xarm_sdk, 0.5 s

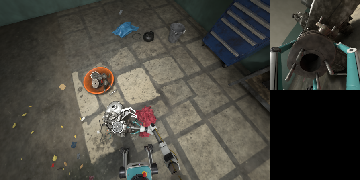R 497 77 205, 22 97 -9, -2 -9 -100, 131, tips 0 -80 200, 56 36 200, -58 37 199. Base. Head -6 69. Camera 520 -9 1430, 36 -3 -93, -10 -100 0
arm.set_servo_cartesian([496.7, 76.8, 205.1, -95.1, 0.3, -12.5])
arm.set_gripper_position(635)
arm.move_thumb(0.0, -79.7, 200.2)
arm.move_index(56.0, 35.7, 199.7)
arm.move_middle(-58.0, 37.4, 199.4)
base.move(0.0, 0.0, 0.0)
head.move(-5.5, 68.8)

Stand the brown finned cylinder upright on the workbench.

arm.set_servo_cartesian([484.4, 19.8, 218.5, -95.0, 0.0, -12.4])
arm.set_gripper_position(562)
arm.move_thumb(0.0, -49.0, 202.2)
arm.move_index(13.6, 8.0, 193.4)
arm.move_middle(-14.8, 8.9, 194.2)
base.move(0.0, -0.2, 0.0)
